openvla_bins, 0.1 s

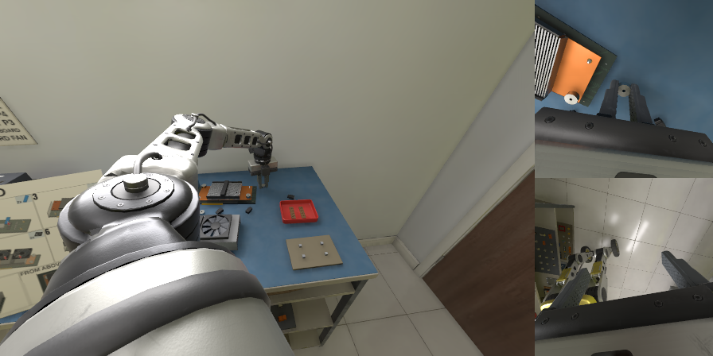R 394 327 -83, 0 81 58, 54 49 -68, 110. L -18 29 773, 0 81 59, 95 -19 26, 18. Base. Head 57 36. Camera 1361, 0 -81 -58

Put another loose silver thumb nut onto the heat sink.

128 128 128 128 128 128 255 123 127 128 128 95 104 1 128 128 128 128 128
